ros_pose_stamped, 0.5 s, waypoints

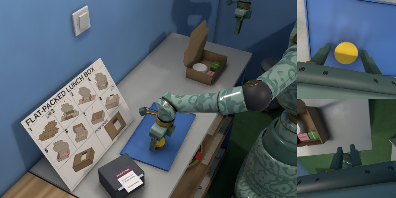R 429 -219 141, 0 24 -97, -2 -97 -24, 19. L 463 578 32, 19 0 -98, -2 -100 0, 77. Base. Camera 60 1347 971, 38 -66 -64, -87 -50 0
right_pose: {position: {x: 0.4289, y: -0.2191, z: 0.1408}, orientation: {x: -0.993, y: 0.012, z: 0.000, w: 0.121}}
right_gripper: {position: 0.0193}
left_pose: {position: {x: 0.4626, y: 0.5782, z: 0.0317}, orientation: {x: 0.995, y: -0.012, z: 0.097, w: 0.001}}
left_gripper: {position: 0.0767}
base: {forward: 0.0000, left: 0.0000, turn_left: 0.000}

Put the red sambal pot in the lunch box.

right_pose: {position: {x: 0.4290, y: -0.2198, z: 0.1410}, orientation: {x: -0.993, y: 0.011, z: -0.003, w: 0.122}}
left_pose: {position: {x: 0.4635, y: 0.5758, z: 0.0664}, orientation: {x: 0.995, y: -0.011, z: 0.100, w: 0.000}}
left_gripper: {position: 0.0467}
base: {forward: -0.0001, left: 0.0000, turn_left: 0.001}
